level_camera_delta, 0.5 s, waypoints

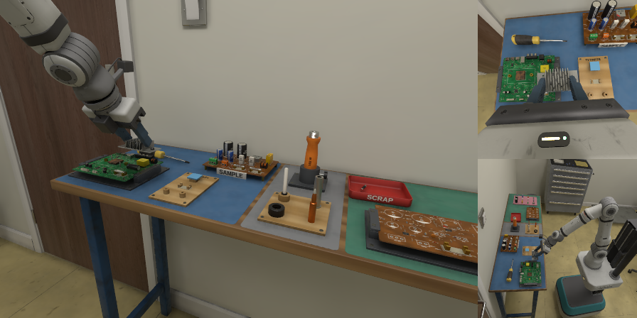R -240 176 623, 20 78 59, 94 2 -34, 47. Base. Camera 294, 1 33 94, 100 -2 0

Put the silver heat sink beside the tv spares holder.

R571527446508499495492 B500500500
